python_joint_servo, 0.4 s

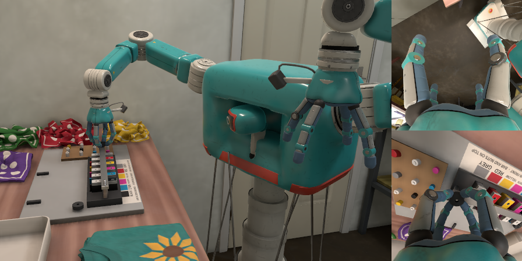R joints 88 102 -97 121 -82 71 170, 353 -444 90, -1 -1 -100, 72 70 -1, 22, tips 0 -18 123, 18 0 123, 0 18 123, -18 0 123. L joints 100 94 -61 124 -57 104 -32, 316 333 301, 1 1 -100, 0 -100 -1, 126, tips 0 73 123, 73 0 123, 0 -73 123, -73 0 123. Torso joints 380. Base. Camera 817 598 488, -62 -73 -30, -77 64 3
right.servo_j([1.540, 1.778, -1.695, 2.120, -1.436, 1.233, 2.974])
right.gripper.move(0.022)
right.move_thumb(0.000, -0.018, 0.123)
right.move_index(0.018, 0.000, 0.123)
right.move_middle(0.000, 0.018, 0.123)
right.move_ring(-0.018, 0.000, 0.123)
left.servo_j([1.748, 1.649, -1.072, 2.171, -0.993, 1.809, -0.565])
left.gripper.move(0.126)
left.move_thumb(0.000, 0.073, 0.123)
left.move_index(0.073, 0.000, 0.123)
left.move_middle(0.000, -0.073, 0.123)
left.move_ring(-0.073, 0.000, 0.123)
torso.move(0.380)
base.move(0.000, 0.000, 0.000)

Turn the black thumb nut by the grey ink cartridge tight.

right.servo_j([1.519, 1.776, -1.672, 2.120, -1.440, 1.236, 2.628])
right.gripper.move(0.033)
right.move_thumb(0.000, -0.023, 0.123)
right.move_index(0.024, 0.000, 0.122)
right.move_middle(0.000, 0.024, 0.123)
right.move_ring(-0.023, 0.000, 0.123)
